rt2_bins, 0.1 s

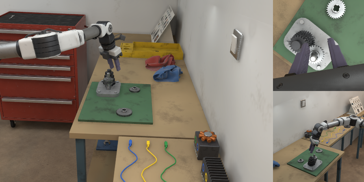R 779 389 150, 20 28 -94, 83 -56 1, 36. Camera 1034 -1051 699, -9 90 -42, 99 12 4

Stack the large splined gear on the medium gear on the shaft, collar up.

0 142 133 121 129 128 114 156
